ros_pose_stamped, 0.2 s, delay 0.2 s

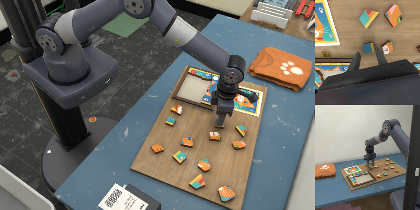R 611 238 51, 0 0 -100, 57 -82 0, 44. Base. Camera 844 -360 798, -44 49 -75, 75 67 0
pose: {position: {x: 0.6108, y: 0.2382, z: 0.0512}, orientation: {x: 0.954, y: 0.300, z: 0.000, w: 0.001}}
gripper: {position: 0.0443}
base: {forward: 0.0000, left: 0.0000, turn_left: 0.000}

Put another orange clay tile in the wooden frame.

pose: {position: {x: 0.6137, y: 0.2360, z: 0.0466}, orientation: {x: 0.960, y: 0.280, z: 0.003, w: 0.000}}
base: {forward: -0.0002, left: 0.0000, turn_left: 0.000}
